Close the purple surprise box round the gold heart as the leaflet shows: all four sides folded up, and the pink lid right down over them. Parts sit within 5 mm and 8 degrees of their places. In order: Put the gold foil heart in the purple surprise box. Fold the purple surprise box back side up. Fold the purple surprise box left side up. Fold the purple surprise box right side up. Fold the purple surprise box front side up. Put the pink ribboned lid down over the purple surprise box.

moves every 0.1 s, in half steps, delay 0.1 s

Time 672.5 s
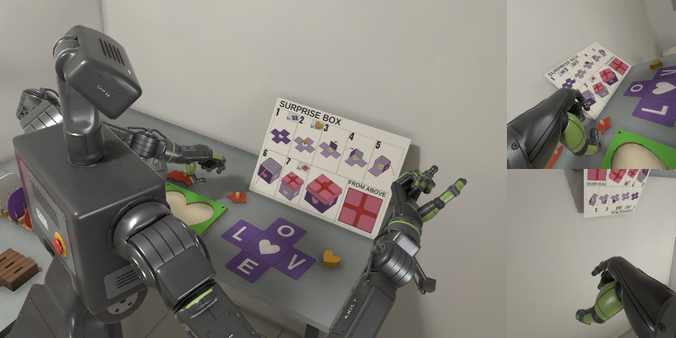C536 R601652459573442536476529593051t515501624i515591626m506543575r490540566l479539559e527697364 L485735565547588506416546471022t516479606i517427607m506457575r490460566l479461559e369684563

R520546502549516535500
R518556505545516539500
R516572512538518542500 L498498499
R510584524529518546500
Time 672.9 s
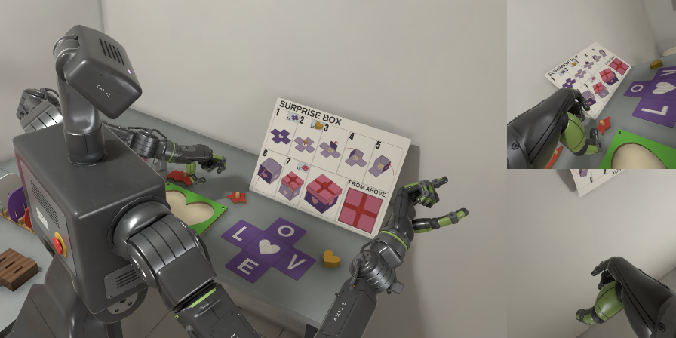C536 R606664458590457508485488598051t515501624i515591626m506543575r490540566l479539559e526703368 L485735565547588506416546471022t516479606i517427607m506457575r490460566l479461559e369684563

R499586538518514545500
R485584551513512542500
R473580560510510540500
R464574565505508540500
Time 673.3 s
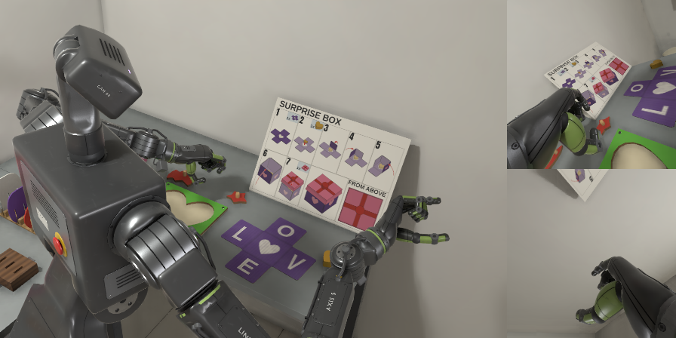C536 R606684467599488494503472596051t515501624i515591626m506543575r490540566l479539559e528708376 L485735565546588506416546471022t516479606i517427607m506457575r490460566l479461559e369684563

R457570565504506539500
R453566563503506540500
R451566562502506545500
R451568562500504548500e501518567
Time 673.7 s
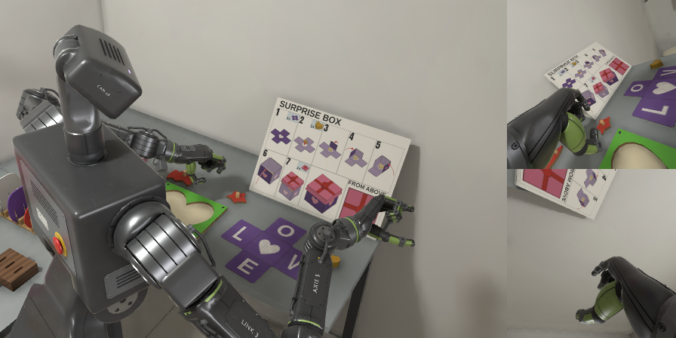C536 R597701481598518489516473595051t515501624i515591626m506543575r490540566l479539559e528715390 L485735565547588506416546471022t516479606i517427607m506457575r490460566l479461559e369684563

R451568559499500550500
R452566558498498549500
R450568557498494549500
R447566557496492548500
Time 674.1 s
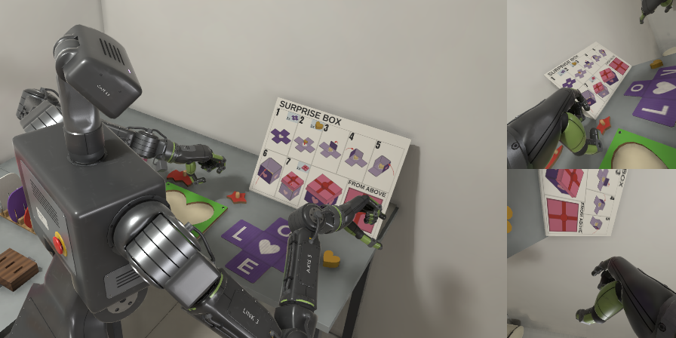C536 R586718494585551488524482595051t515501624i515591626m506543575r490540566l479539559e528719405 L485736565546588506416546471022t516479606i517427607m506457575r490460566l479461559e369684563

R444564556494490547500
R439562555495486545500
R436558553494484543500
R441546547494486536500
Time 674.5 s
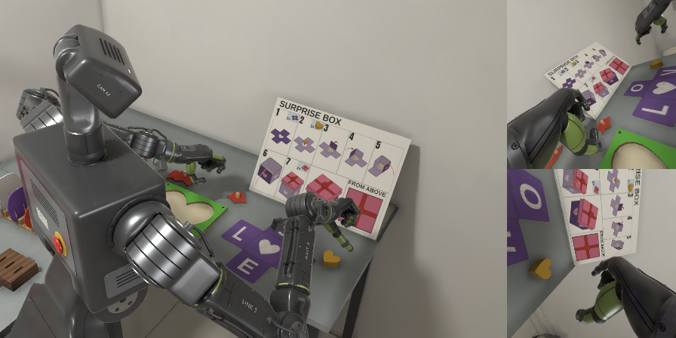C536 R571735509561579492519495598051t515501624i515591626m506543575r490540566l479539559e525720419 L485736565547588506416546471022t516479606i517427607m506457575r490460566l479461559e369684563

R452532537494488527500
R468520524497490517500
hold
R498498499
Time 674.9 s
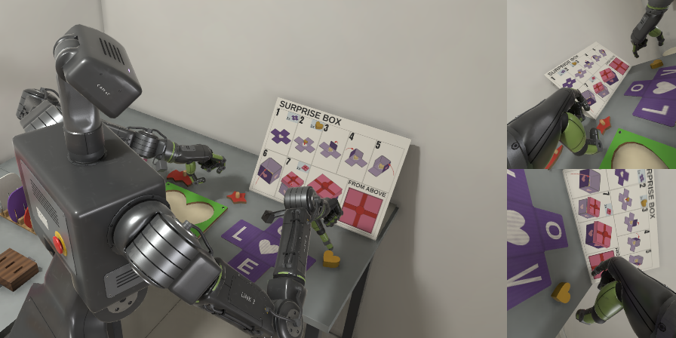C536 R564740515550586494512500599051t515501624i515591626m506543575r490540566l479539559e524720424 L485736565547588506416546471022t516479606i517427607m506457575r490460566l479461559e369684563

hold
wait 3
R500496496 L499494497
hold
hold
